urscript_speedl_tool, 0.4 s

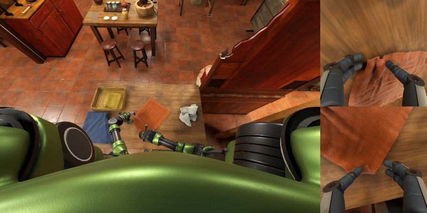R -105 978 159, 14 97 19, 99 -12 -9, 50, tips 0 -35 146, 12 31 147, -12 34 147. L -267 979 323, 21 93 29, 58 -36 73, 51, tips 0 35 145, 12 -33 146, -12 -33 146. Base. Head 0 66. Camera 1810, 0 91 41, 100 0 0

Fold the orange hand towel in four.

speedl(in_tool([-0.005, -0.004, -0.001, 0.03, -0.04, -0.03]), a=5) # right
rq_move(154) # right
set_thumb([0.000, 0.000, 0.000]) # right
set_index([0.000, 0.000, 0.000]) # right
set_middle([0.000, 0.000, 0.000]) # right
speedl(in_tool([-0.002, -0.012, -0.003, 0.10, -0.01, 0.00]), a=5) # left
rq_move(152) # left
set_thumb([0.000, -0.003, 0.001]) # left
set_index([0.000, 0.000, 0.000]) # left
set_middle([0.000, 0.000, 0.000]) # left
set_base([0.000, 0.000, 0.000])
set_head([0.00, 0.00])
